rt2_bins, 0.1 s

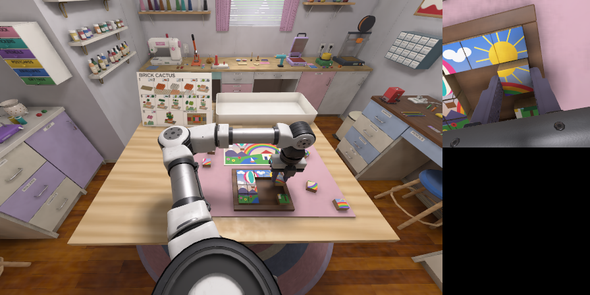R 578 -257 59, 0 0 -100, -7 -100 0, 35. Base. Camera 251 -5 576, 70 -5 -71, -7 -100 0

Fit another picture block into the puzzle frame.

0 128 128 125 128 128 128 185 128 128 128
